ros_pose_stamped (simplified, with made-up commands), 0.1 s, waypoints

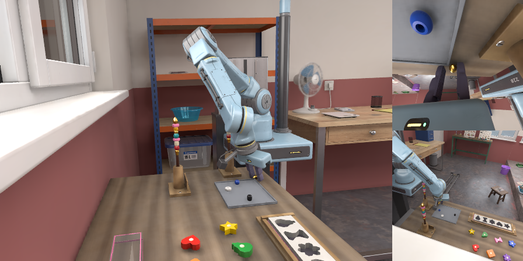R 451 -145 15, -14 28 -95, -90 -44 0, 24. Camera 1278 -432 330, -97 13 -19, 14 99 -4
pose: {position: {x: 0.4509, y: -0.1453, z: 0.0147}, orientation: {x: -0.839, y: 0.521, z: 0.134, w: 0.082}}
gripper: {position: 0.0240}

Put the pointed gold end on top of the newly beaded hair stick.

pose: {position: {x: 0.4508, y: -0.1455, z: 0.0154}, orientation: {x: -0.838, y: 0.522, z: 0.132, w: 0.082}}
gripper: {position: 0.0000}
